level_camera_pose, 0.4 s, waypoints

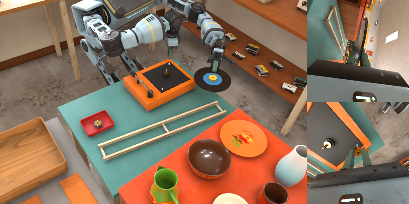R 111 908 1222, 0 100 1, -11 -1 99, 23. L 320 898 1079, -27 1 -96, 1 -100 -1, 13. Camera 1030, 2 72 69, 100 -3 0
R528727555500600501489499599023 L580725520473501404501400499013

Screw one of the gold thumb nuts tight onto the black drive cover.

R527734555500600501489499599000 L580724520473500404501400500000
